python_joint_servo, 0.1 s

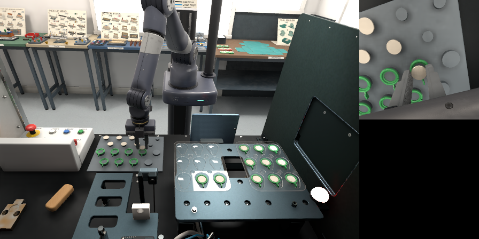R joints 25 53 94 0 33 -25, 454 -180 49, 0 0 -100, -1 100 0, 24. Torso joints 573. Base. Camera 1140 -66 646, -83 4 -56, 3 100 4
arm.servo_j([0.428, 0.927, 1.635, -0.001, 0.581, -0.437])
arm.gripper.move(0.024)
torso.move(0.573)
base.move(0.000, 0.000, 0.000)

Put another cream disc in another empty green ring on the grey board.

arm.servo_j([0.426, 0.932, 1.626, 0.002, 0.582, -0.438])
arm.gripper.move(0.022)
